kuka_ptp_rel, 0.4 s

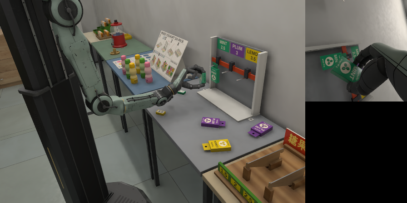R joints -63 2 77 21 35 -63, 420 526 158, 88 45 -13, -19 60 78, 51, tips 20 20 149, 31 90 150, 9 90 150, -13 51 68. Torso joints 720. Base. Camera 807 -652 715, -45 75 -48, 88 47 -10

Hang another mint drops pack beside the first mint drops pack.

PTP_REL {A1 4.97, A2 1.27, A3 0.01, A4 -29.26, A5 -2.57, A6 16.88}
GRIP(36.1)
